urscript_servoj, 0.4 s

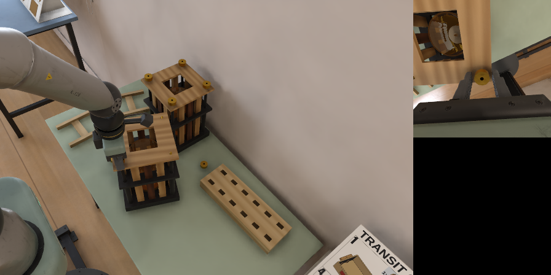R joints 34 12 48 137 -15 36 -133, 362 59 276, 0 0 -100, -37 -93 0, 37. Torso joints 593. Base. Camera 214 -436 985, 42 46 -78, 78 -62 6
servoj([0.5934, 0.2056, 0.8300, 2.3925, -0.2600, 0.6269, -2.3280])
rq_move(170)
set_torso([0.593])
set_base([0.000, 0.000, 0.0000])

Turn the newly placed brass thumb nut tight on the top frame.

servoj([0.5736, 0.2017, 0.8071, 2.3919, -0.2490, 0.6259, -2.2547])
rq_move(212)
set_base([0.000, 0.000, 0.0005])
